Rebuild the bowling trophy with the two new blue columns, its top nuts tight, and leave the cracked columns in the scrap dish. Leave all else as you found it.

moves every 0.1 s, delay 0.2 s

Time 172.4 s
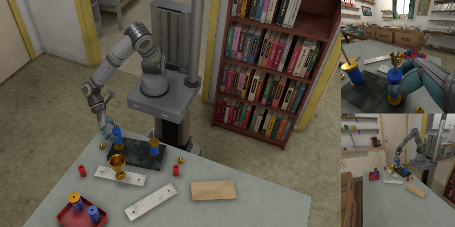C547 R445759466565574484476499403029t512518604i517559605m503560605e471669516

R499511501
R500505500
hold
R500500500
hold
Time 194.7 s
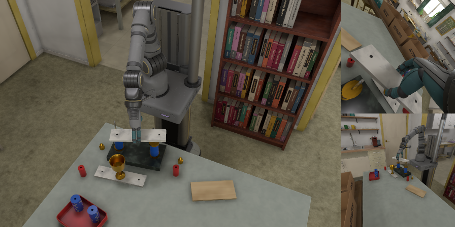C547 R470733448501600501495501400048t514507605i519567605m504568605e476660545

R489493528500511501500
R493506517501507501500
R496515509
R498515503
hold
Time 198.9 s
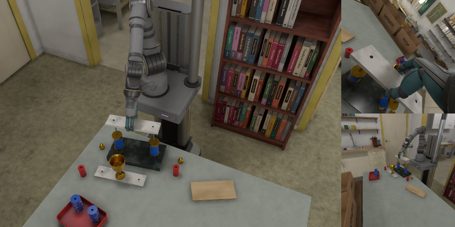C547 R465735461499600501477501403048t512507605i517567605m503568605e472662561

R500505499
R499506499
hold
hold
hold
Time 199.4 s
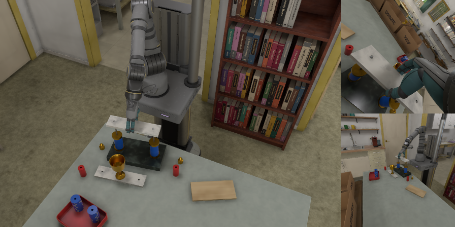C547 R465738461497600503477503403048t512507605i517567605m503568605e473661558

R499507500499500499500
R499516501497500498500
R498525501497500498500
R498528501498499498500
R499529500
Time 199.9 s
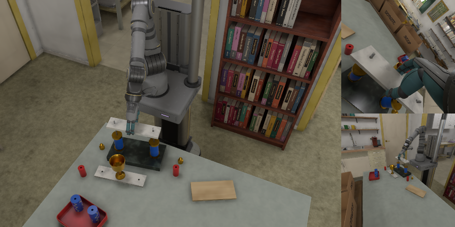C547 R465741461499600501477501403048t512507605i517567605m503568605e474661557

R499528500
R500523500
R500517500
R499509500
R499503500t503534492i500478495
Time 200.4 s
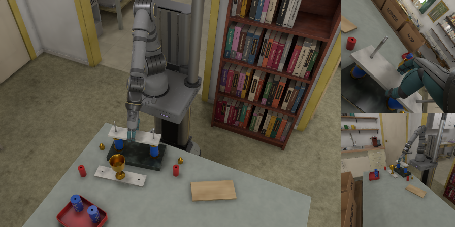C547 R465754461500600500477500403048t512507605i517567605m503568605e476660550

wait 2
R500500500t501518499i500489499m500494499
Rt499500500i499500500m500499500
Rt500499500i500501500m500501500
Rt500499500i500502500m500502500
Rt500499500i500502500m500502500
Rt500498500i500503500m500503500
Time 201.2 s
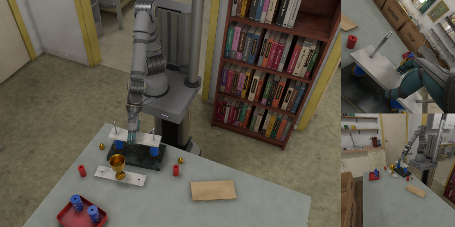C547 R465755461500600500477500403051t512505605i517568605m503568605e477660548

Rt500494499i500508500m500508500
Rt500494500i500509500m500509500
hold
Rt501499500
Ri501501500
Rm500501500
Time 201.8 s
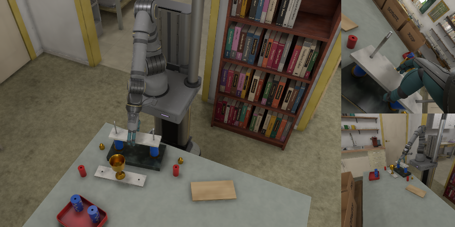C547 R465755461500600500477500403068t512498604i517578605m503578606e477660548

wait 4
R499500499
hold
hold
hold
R499492500t500504500i500498500m500498500
R499484499t500510500i500492500m500492500
R502482495t500513500i500488500m500488500
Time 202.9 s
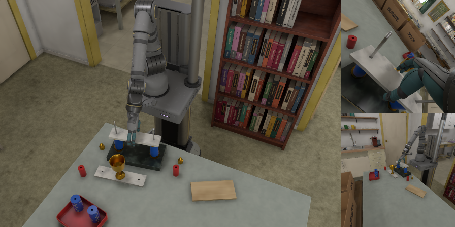C547 R465755461500600500477500403068t513499604i518579605m503580605e477660548

R506486489500499500500t500506500i500489500m500488500
R512494476500498500500t500505500i500496500m500495500
R518500466500496500500t500503500i500499500
R526503456500494500500t500514499i499493499m500497499
R532504453499493500500t499500500i500499500m500499500
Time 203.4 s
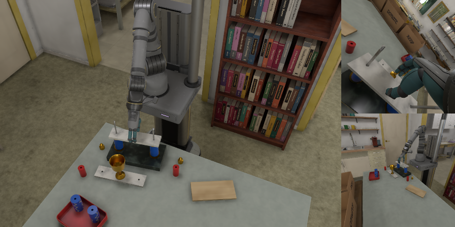C547 R467750457500600500478500402045t513509604i518567605m503567606e477660549

R540505457499493500500t500510499i500492499m500495499
R546506465499493499500t500496500i500502500m500500501
R553507477500493499500m500501500
R557508488500493499500m500502500
R556514496500493500500
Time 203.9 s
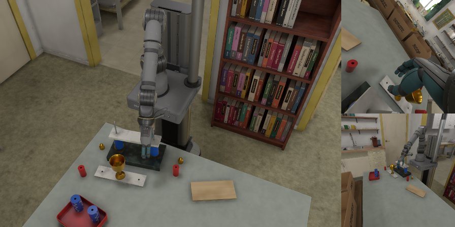C547 R482752439500600500488500401032t513518604i518562605m503564605e487662531

R550521500499494500500
R536530501499496500500
R523534501500497499500
R511532500500498499500
R505525500
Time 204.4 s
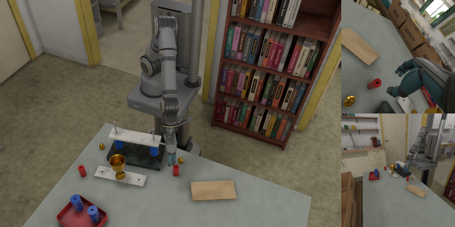C547 R505759436499600500497500400040t513513604i518565605m503566605e497666525

R501514500
hold
hold
R499500500
hold
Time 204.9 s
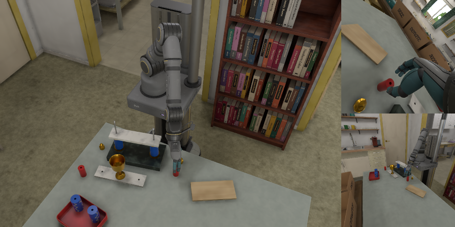C547 R508769436500600500499500400040t513513604i518565605m503566605e501669520

R499501500
R499505501
R498510502
R499515502
R499518501
R499518500
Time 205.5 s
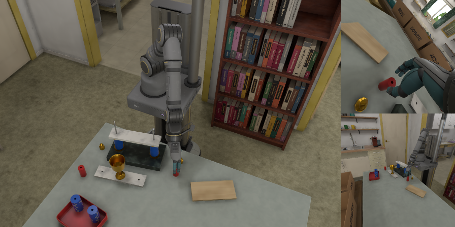C547 R508772436500600500499500400040t513513604i518565605m503566605e501670519

R499515500
R499509500
hold
R499501500
hold
